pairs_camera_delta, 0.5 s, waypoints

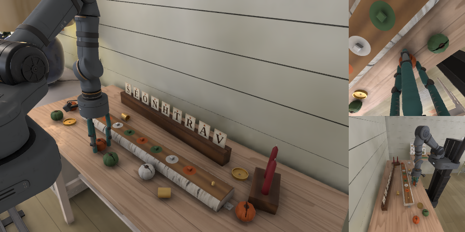R -286 107 899, -3 88 48, 74 35 -58, 51. Base. Camera 570, 3 -87 -49

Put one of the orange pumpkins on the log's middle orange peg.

position x=+105 y=-52 z=-24 rotation rx=-0.3 ry=+13.7 rz=+7.6 grip=-3
